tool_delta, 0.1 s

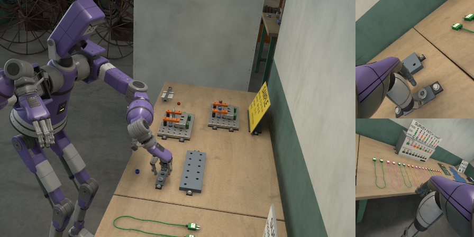R -402 636 988, 0 100 0, 64 0 -77, 96, tips 15 -12 123, 21 106 124, 4 106 125, -13 107 122. L -5 911 1170, 0 100 0, -99 0 14, 19, tips 15 -23 124, 15 -71 125, 6 -43 74, -10 -40 66. Base. Camera 954, 3 48 88, 100 -7 0

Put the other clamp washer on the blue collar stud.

Rt500500500 L505500515500500500499t500500500i500500500m500500500r500500500 B500500500
